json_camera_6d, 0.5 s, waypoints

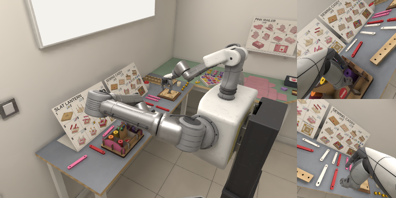R 133 -69 1476, -1 85 52, -73 -37 58, 24, tips 14 23 134, 16 79 135, 7 47 80, -11 43 72. L -95 188 1301, -2 85 52, 61 42 -67, 14, tips 15 -29 134, 18 -69 136, 7 -48 68, -10 -36 71. Base. Camera 1720, 2 -85 -52
{"right": {"position": [0.133, -0.069, 1.476], "rotation": [-0.686, 0.372, -0.625, -0.727, -0.367, 0.580], "gripper": 0.024, "thumb": [0.014, 0.023, 0.134], "index": [0.016, 0.079, 0.135], "middle": [0.007, 0.047, 0.080], "ring": [-0.011, 0.043, 0.072]}, "left": {"position": [-0.095, 0.188, 1.301], "rotation": [0.790, -0.307, 0.530, 0.612, 0.425, -0.667], "gripper": 0.014, "thumb": [0.015, -0.029, 0.134], "index": [0.018, -0.069, 0.136], "middle": [0.007, -0.048, 0.068], "ring": [-0.010, -0.036, 0.071]}, "base": [0.000, 0.000, 0.000]}

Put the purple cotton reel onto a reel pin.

{"right": {"position": [0.133, -0.069, 1.476], "rotation": [-0.686, 0.373, -0.624, -0.727, -0.367, 0.580], "gripper": 0.024, "thumb": [0.014, 0.023, 0.134], "index": [0.016, 0.079, 0.135], "middle": [0.007, 0.047, 0.080], "ring": [-0.011, 0.043, 0.071]}, "left": {"position": [-0.094, 0.189, 1.301], "rotation": [0.791, -0.307, 0.530, 0.612, 0.424, -0.667], "gripper": 0.025, "thumb": [0.014, -0.021, 0.134], "index": [0.016, -0.079, 0.135], "middle": [0.007, -0.047, 0.073], "ring": [-0.010, -0.040, 0.071]}, "base": [0.000, 0.000, 0.000]}
